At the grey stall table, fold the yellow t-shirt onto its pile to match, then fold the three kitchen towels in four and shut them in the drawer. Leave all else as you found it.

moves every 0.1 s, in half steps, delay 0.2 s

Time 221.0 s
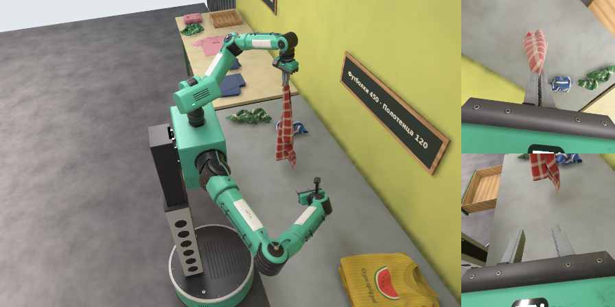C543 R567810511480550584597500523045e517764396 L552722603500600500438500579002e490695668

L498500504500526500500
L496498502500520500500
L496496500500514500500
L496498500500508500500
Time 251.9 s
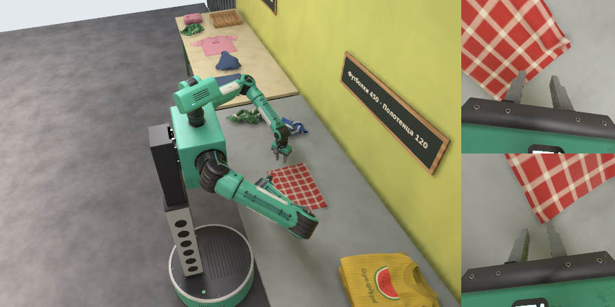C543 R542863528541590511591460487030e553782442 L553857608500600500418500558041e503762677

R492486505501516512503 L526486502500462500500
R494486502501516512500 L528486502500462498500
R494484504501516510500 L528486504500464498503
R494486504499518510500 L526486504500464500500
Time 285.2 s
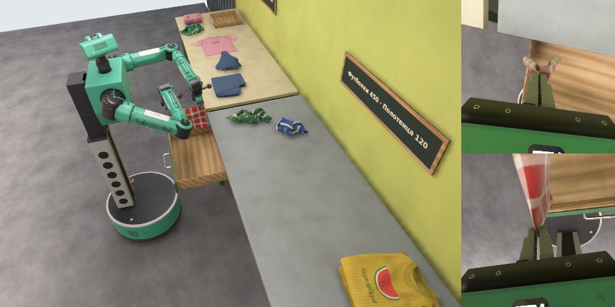C543 R374835716495598520523521405006e411797621 L427836728505597523525521405002e378761794

R498540500e500544498 L498540498e502544498
R498540500e500544498 L498540500e502544498
R498542500e500544498 L498540500e500546498
R496540500e500542498 L498540500e502544498
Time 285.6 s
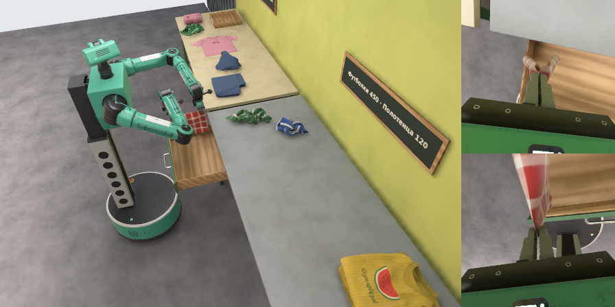C543 R374844716495598520523521405006e411807621 L427845728506597523525521405002e378770794

R498538500e500540498 L498538500e502542498
R498536498e502538498 L498536500e502542498
R498540498e500542496 L498540498e502546498
R498538500e500540498 L498538498e502542498
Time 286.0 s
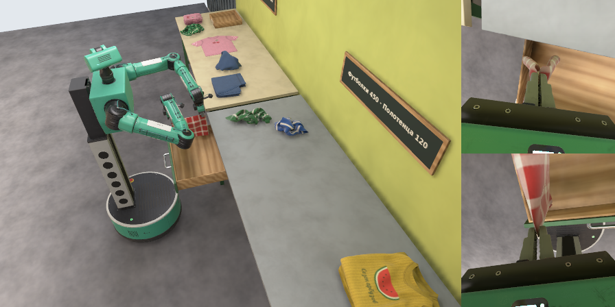C543 R374853717495598520523521405006e411815621 L427854728505597523525521405002e378779794

R498534500e500538498 L498534500e502538498
R498528500e502534500 L498526500e500534500
R498516498e504524500 L498516500e500524500
hold
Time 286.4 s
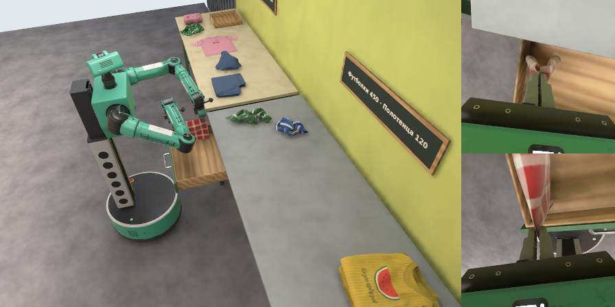C543 R374861717495598520523521405006e411823621 L427862728506597523525521405002e378787794

R498498500
hold
hold
hold
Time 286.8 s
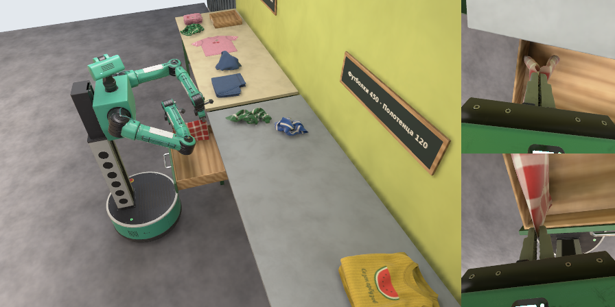C543 R374863716495598520523521405006e411826621 L427864728506597523525521405002e378790794

hold
hold
hold
hold
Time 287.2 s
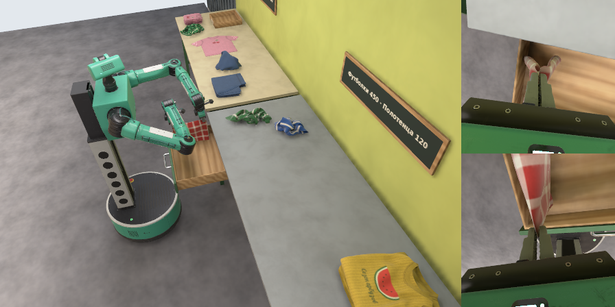C543 R374863717495598520523521405006e411826621 L427864728505597523525521405002e378790794

hold
hold
R501506490504500502500 L499506490504498502500
R505516480508500503500 L503514480508498503500
